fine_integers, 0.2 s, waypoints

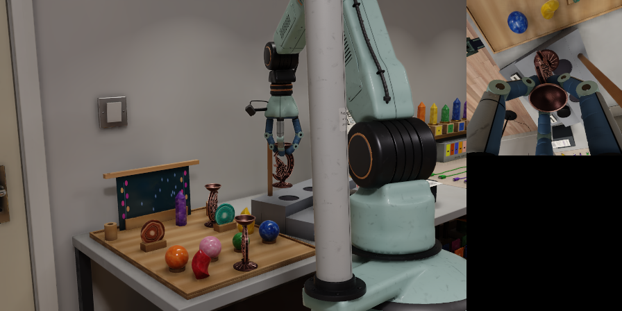R 452 -178 230, -1 -1 -100, 66 -75 0, 13, tips 0 -12 145, 10 7 145, -16 10 144. Base. Camera -537 757 469, 78 -60 -18, -62 -79 -2
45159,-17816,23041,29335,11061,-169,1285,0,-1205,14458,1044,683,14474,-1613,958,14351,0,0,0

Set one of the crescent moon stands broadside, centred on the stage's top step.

45724,-22949,22734,29038,11616,-252,51,0,-334,14024,-236,-296,13593,-629,495,13806,-7,-25,0
